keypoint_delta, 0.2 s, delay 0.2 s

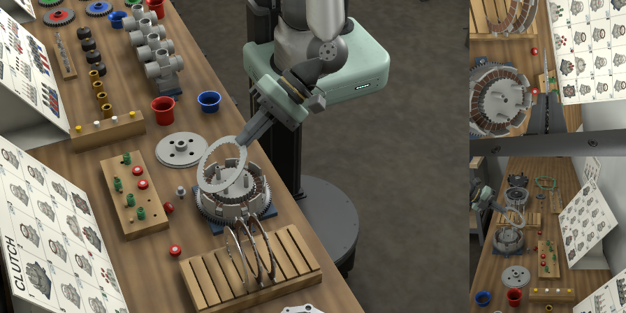R -22 837 942, -71 59 -38, -57 -80 -16, 1. Base. Camera 1024, -3 68 73, 100 5 0

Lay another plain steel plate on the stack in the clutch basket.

R549584529444412506462414510 B500500500
